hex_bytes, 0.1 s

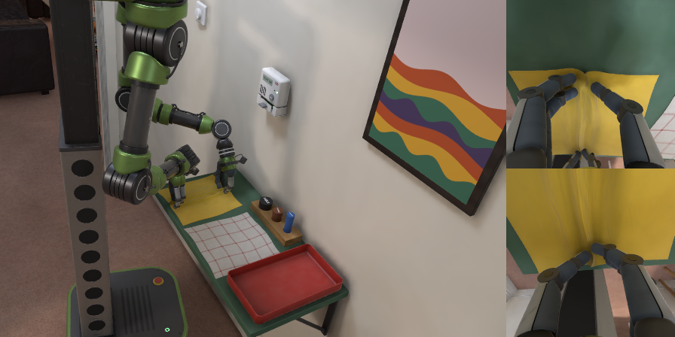R -150 1091 1367, 1 100 0, 52 0 -85, 10, tips 0 -8 146, 12 9 147, -12 29 147. L 28 1091 1465, 0 100 1, 51 1 -86, 19, tips 0 9 146, 12 -29 147, -12 -26 147. Base. Camera 1929, 7 56 83, 99 -13 0

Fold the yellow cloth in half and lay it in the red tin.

800800800800800800F4B800800800800800800800800800800800800800800800E608007ED7ED8008257FA8008257FB800800800
